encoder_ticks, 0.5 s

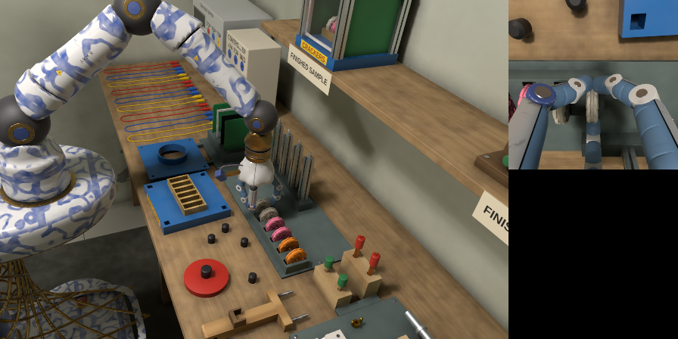R joints -1 44 -29 94 27 49 -100, 531 -170 41, 0 0 -100, 50 87 0, 32, tips 0 -9 147, 6 4 146, -49 28 148. Torso joints 471. Base. Camera 168 -888 737, 36 72 -59, 91 -40 7
2037,2554,1713,3122,2356,2600,913,32,0,-9,147,6,4,146,-49,28,148,471,0,0,2048

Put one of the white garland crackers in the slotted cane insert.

2000,2470,1688,3154,2313,2645,947,17,0,-5,144,1,3,144,-46,26,148,471,0,0,2048
